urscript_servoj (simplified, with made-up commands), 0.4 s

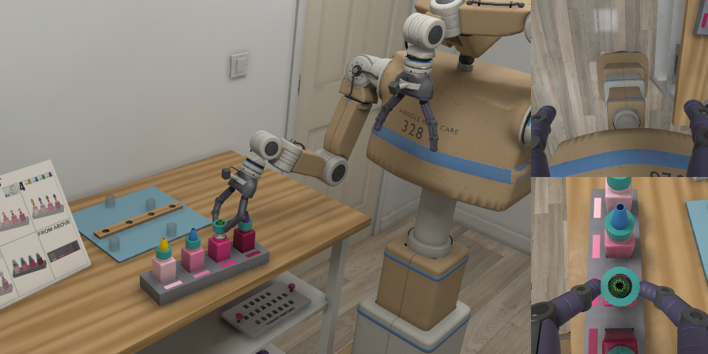R joints 15 3 4 108 16 -89 79, 489 -354 144, 54 -8 -84, -15 -99 0, 33, tips 0 -24 146, 0 25 146. L joints 156 -6 -111 89 -56 66 -77, 283 20 469, 0 0 -100, 0 -100 0, 126, tips 0 75 146, 0 -74 147. Torso joints 643. Base. Camera 1457 680 973, -66 -61 -44, -70 71 7
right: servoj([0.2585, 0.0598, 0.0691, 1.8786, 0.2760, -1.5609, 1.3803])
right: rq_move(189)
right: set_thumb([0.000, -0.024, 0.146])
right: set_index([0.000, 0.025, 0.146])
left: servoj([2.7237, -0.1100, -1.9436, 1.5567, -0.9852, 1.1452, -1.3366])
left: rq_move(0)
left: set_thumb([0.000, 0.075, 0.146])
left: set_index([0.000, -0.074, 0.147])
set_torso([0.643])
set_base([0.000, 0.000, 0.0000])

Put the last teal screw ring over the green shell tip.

right: servoj([0.2500, 0.0548, 0.0716, 1.8729, 0.2762, -1.5449, 1.3768])
right: rq_move(219)
right: set_thumb([0.000, -0.016, 0.144])
right: set_index([0.000, 0.013, 0.143])
set_base([0.000, 0.000, 0.0001])
